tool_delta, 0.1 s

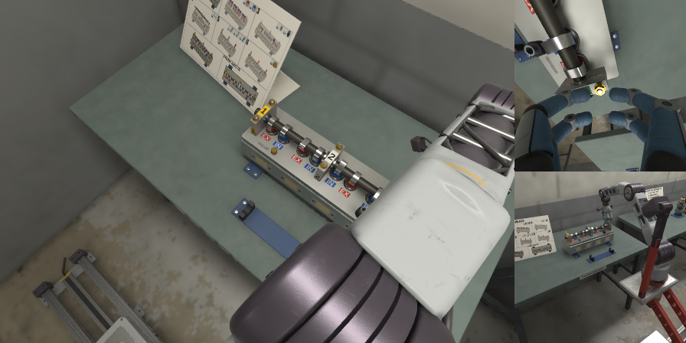R 345 574 190, 11 98 -16, 84 0 55, 23, tips 18 -20 131, 18 19 131, -18 20 131, -18 -19 131. Base. Camera 1639, -1 91 42, 100 1 0

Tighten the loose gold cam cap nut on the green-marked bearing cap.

R502509500488500441499t500500500i500500500m500499500r500501500 B500500500
